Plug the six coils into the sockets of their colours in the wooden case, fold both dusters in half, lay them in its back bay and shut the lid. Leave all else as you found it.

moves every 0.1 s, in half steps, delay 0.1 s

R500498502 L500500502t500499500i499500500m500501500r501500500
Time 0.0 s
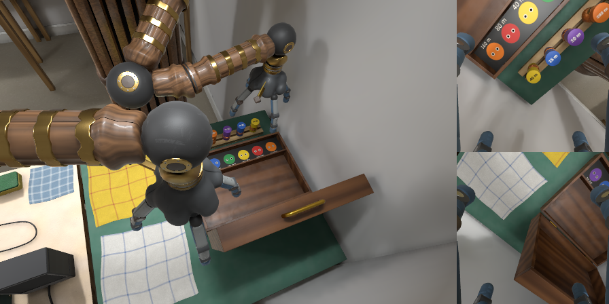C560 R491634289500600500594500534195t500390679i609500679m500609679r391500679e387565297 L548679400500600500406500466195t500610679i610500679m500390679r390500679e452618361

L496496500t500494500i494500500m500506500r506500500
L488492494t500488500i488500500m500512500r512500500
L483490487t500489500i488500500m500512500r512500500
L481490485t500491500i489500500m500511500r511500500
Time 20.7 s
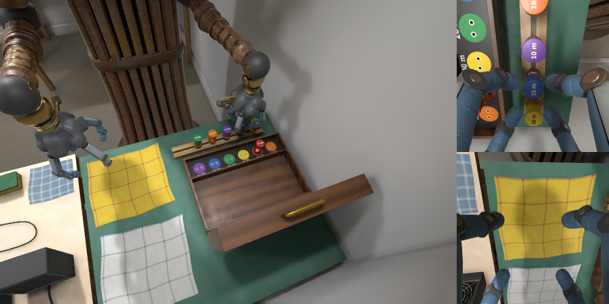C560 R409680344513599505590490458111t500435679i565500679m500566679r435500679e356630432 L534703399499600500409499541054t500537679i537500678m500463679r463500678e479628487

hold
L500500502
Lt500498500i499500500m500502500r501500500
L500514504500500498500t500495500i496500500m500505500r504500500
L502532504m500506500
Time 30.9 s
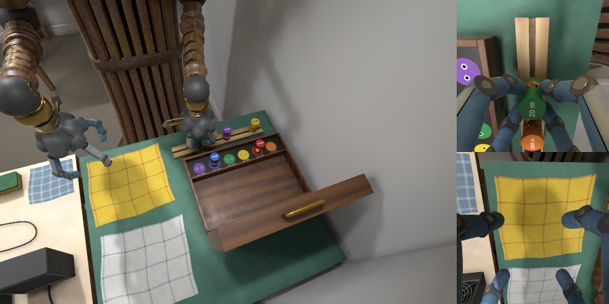C560 R409680343513599505590490458111t500435679i565500679m500566679r435500679e356630432 L490714382500600500409500541030t500525680i526499680m500475679r476500680e482629485

Lt500488493i481501490m500517491r518500490
Lt500475484i463501475m500535476r536500475
L500496502t500464475i451500460m500547461r549500460
L500476502i451500461m500546463r547500461
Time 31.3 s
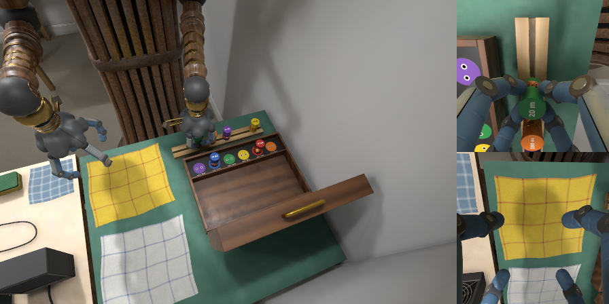C560 R409680343513599505590490458111t500435679i565500679m500566679r435500679e356630432 L490714382500600500409500541025t500523678i524500679m500478678r479500678e481629485

L500452502t500466476r547500462
L502426500i452501462
L506408498
L524412489
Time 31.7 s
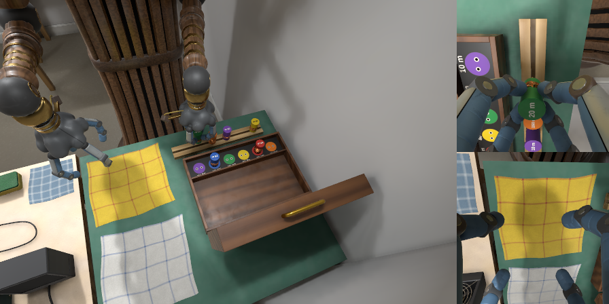C560 R409680343513599505590490458111t500435679i565500679m500566679r435500679e356630432 L491699382500600500409500541025t500522678i524499679m500478678r479500678e481629486

L551426476
L576454463
L588482456
L594500452500502500500
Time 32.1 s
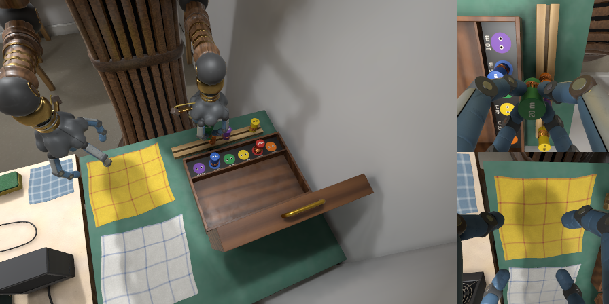C560 R409680344513599505590490458111t500435679i565500679m500566679r435500679e356630432 L505688375500600500409500541025t500522678i524499679m500478678r479500678e484632475

L594508454
L574534465
L549564478
L524572491
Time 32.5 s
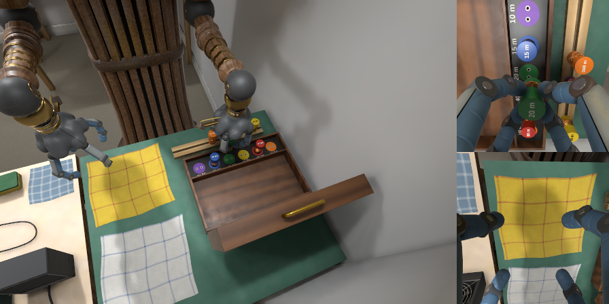C560 R409680343513599505590490458111t500435679i565500679m500566679r435500679e355629432 L522696367499600500409499542025t500522678i524499679m500478678r479500678e489634465

L508564500
L498540504
hold
Lt500467477m501545463r546501463
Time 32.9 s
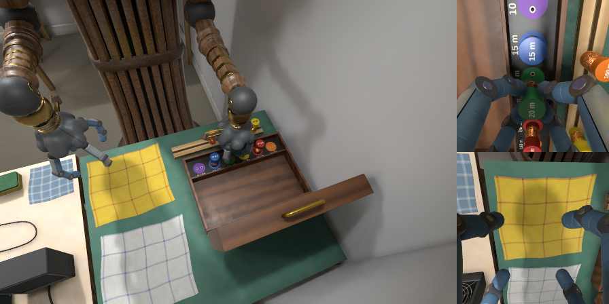C560 R409680344513599505590490458111t500435679i565500679m500566679r435500679e355629432 L523705366500600500409500542025t500522678i524499679m500478678r479500678e489634464

hold
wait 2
L500500502
L500506502
L498510500
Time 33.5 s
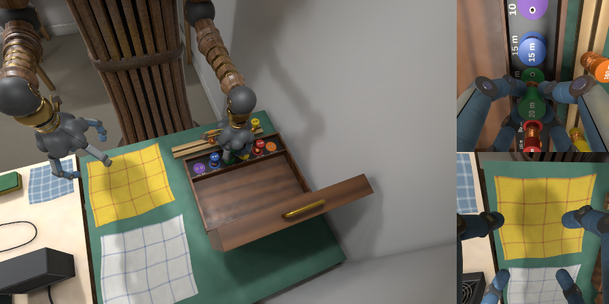C560 R409680343513599505590490458111t500435679i565500679m500566679r435500679e356630432 L523705366500600500409500542025t500522678i524499679m500478678r479500678e489634465

L498510500
L498508502
L500510502
L500510502
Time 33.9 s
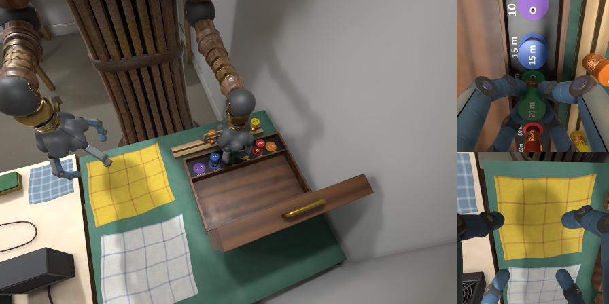C560 R409680343513599505590490458111t500435679i565500679m500566679r435500679e356630432 L522708366500600500409500542025t500522678i524499679m500478678r479500678e489634465

L500510502
L500510502
L500512502
L500514502i452502461r546502463
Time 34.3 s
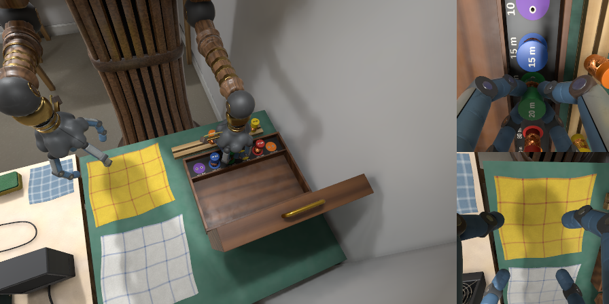C560 R409680344513599505590490458111t500435679i565500679m500566679r435500679e356629432 L523710366500600500409500542025t500522678i524499679m500478678r479500678e489634465

L500516502
L500520502
L500522502
L500522502
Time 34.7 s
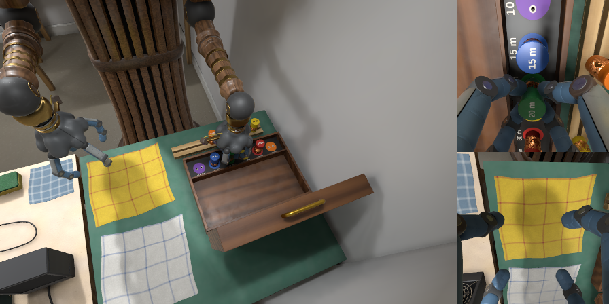C560 R409680344513599505590490458111t500435679i565500679m500566679r435500679e356629432 L523711366500600500409500542025t500523678i524500678m500478678r479500678e489634464

L500522502
L498524502i452500463m500545464r546500463
L498528502
L500532502
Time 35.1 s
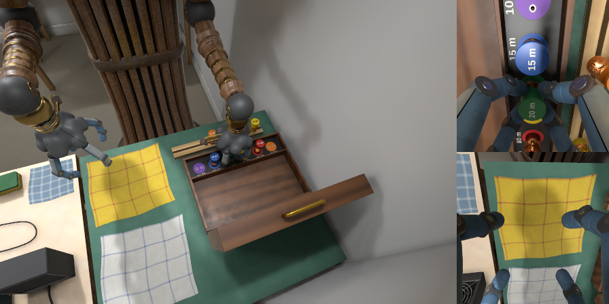C560 R409680344513599505590490458111t500435679i565500679m500566679r435500679e356629432 L523712366500600500409500542025t500522678i524499678m500478678r479500678e489634464

L502500500
L500500500
hold
hold
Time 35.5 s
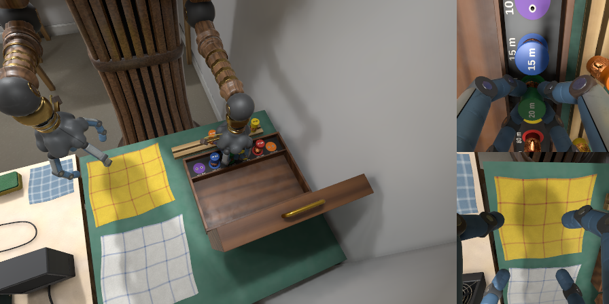C560 R409680344513599505590490458111t500435679i565500679m500566679r435500679e356630432 L523712366500600500409500542025t500522678i524499678m499478678r479500678e489635464

hold
hold
L500502502t500477486i466501478m500532479r533500478
L498500502t500494497i491500496m500509496r509500496
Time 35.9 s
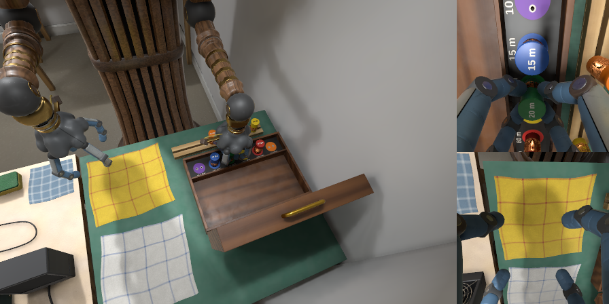C560 R409680344513599505590490458111t500435679i565500679m500566679r435500679e356630432 L523712366500600500409500542025t500522678i524499678m500478678r479500678e489635464

Lt500501500i501500500m500499500r499500500
Lt500501500i501500500r499500500
L500500502t500502500i501500500m500499500r499500500
L500496502t500502499i501500499m500499499r499500499
L500476502t500507500i506500500m500493500r492500500
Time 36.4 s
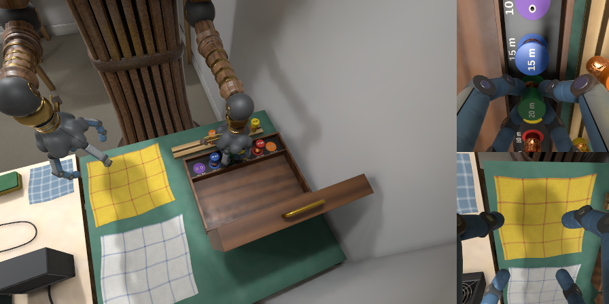C560 R409680343513599505590490458111t500435679i565500679m500566679r435500679e356630432 L523712366500600500409500542030t500525678i527499679m499475679r476500679e489634465

L498452504t500511500i512501499m501487499r485500499
L489432514t500509501i510501500m501489500r488500500
L479426527i506501501m500494501r493500501
L462450552i501500501m500498501
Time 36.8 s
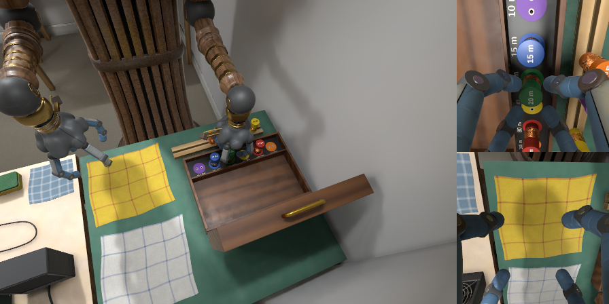C560 R409680343513599505590490458111t500435679i565500679m500566679r435500679e355629432 L521701368500600499409500542052t500536678i537500678m500464678r464500678e487634468

L447480574
L439502582502498500500
L443514576
L462532552
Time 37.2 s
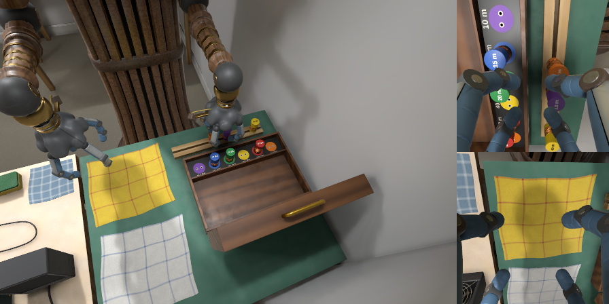C560 R409680344513599505590490458111t500435679i565500679m500566679r435500679e355630432 L511696380500600500409500541053t500536679i537500679m500463679r463500679e482631481

L481542527
L492530510
L498512504
hold
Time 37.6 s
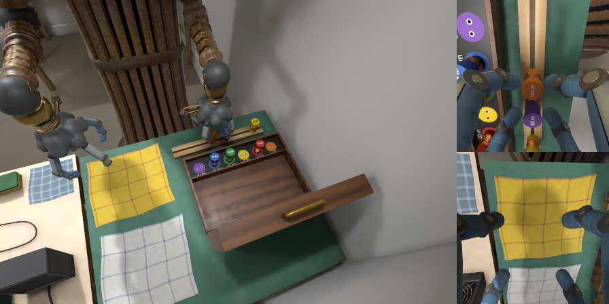C560 R409680343513599505590490458111t500435679i565500679m500566679r435500679e356630432 L505703388500600500409500541053t500536679i537500679m500463679r463500679e479628488

hold
L500516504t500497500i496500500m500502500r503500500
L500536504498500502500t500495500i494500500m500505500r506500500
L500546502
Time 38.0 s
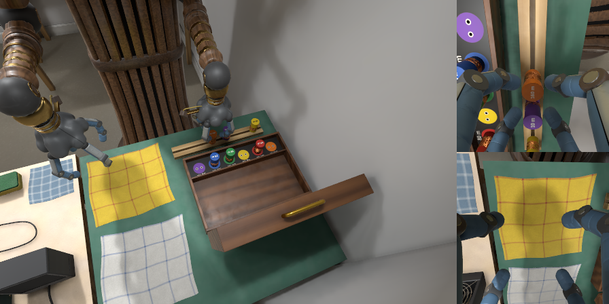C560 R409680344513599505590490458111t500435679i565500679m500566679r435500679e356630432 L505706388500600500409500541051t500535679i535500679m500464679r464500679e479628488

L500542502t500495500i494500500m500505500r506500500
L502526502t500495500i494500500m500505500r506500500
Lt500495500i494500500m500505500r506500500
Lt500495500i494500499m500505500r506500499
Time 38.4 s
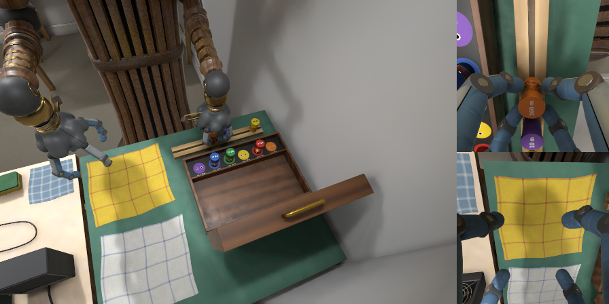C560 R409680343513599505590490458111t500435679i565500679m500566679r435500679e356630432 L505714388499600500409499541039t500528679i528500679m500470679r471500679e479628488

Lt500495500i494500499m500505500r506500499
Lt500495500i494500500m500505500r506500500
Lt500501500i499500500m500505500r500501500
Lt500493497i490501495m500509496r510501495
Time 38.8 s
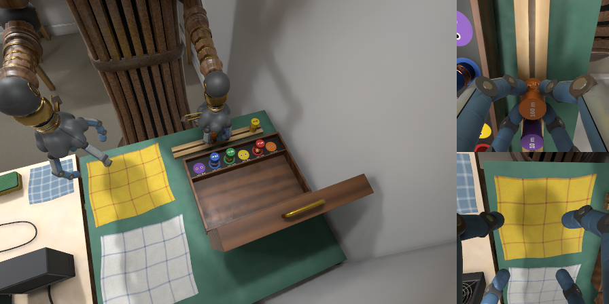C560 R409680344513599505590490458111t500435679i565500679m500566679r435500679e356630432 L505713388499600500409500541030t500524679i525499680m500474679r475499680e479628488

Lt500480488i471501481m500528483r529501482
Lt500467478i456500466m500542468r544500467
L500494500t500465475i452500461m500545463r548500461
L500472500t500466476i454501463r547500462
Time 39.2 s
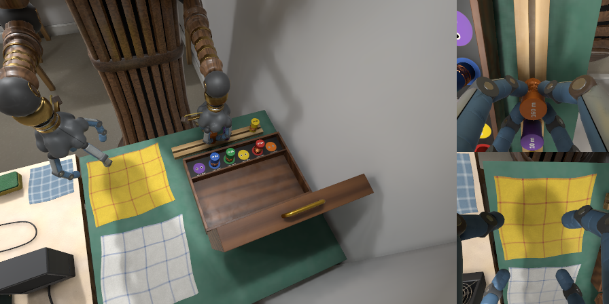C560 R409680343513599505590490458111t500435679i565500679m500566679r435500679e356630432 L505714388499600500409500541026t500523678i522500678m500477678r477500678e479628488

L500446502m501545464
L500422502t500467477
L508408500
L536412498
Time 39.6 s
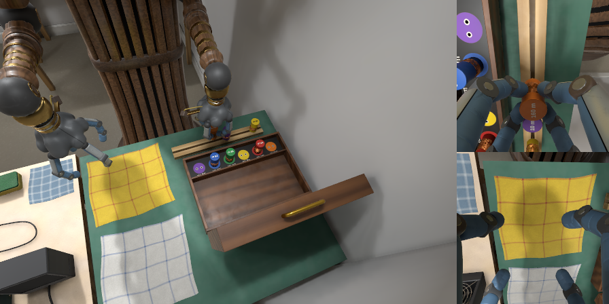C560 R409680343513599505590490458111t500435679i565500679m500566679r435500679e356630432 L505703388499600499409500541025t500522678i522499678m499477678r477500678e478627489

L566430495
L590460492
L604486490
L610500491
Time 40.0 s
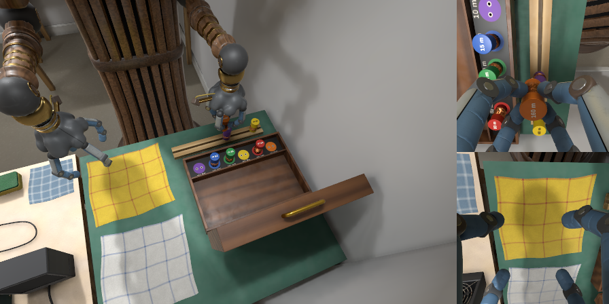C560 R409680344513599505590490458111t500435679i565500679m500566679r435500679e356630432 L521688387499600499409499541025t500522678i522499678m500477678r477500678e482630481

L610500491
L608498491500500498500
L608498493
L608500493
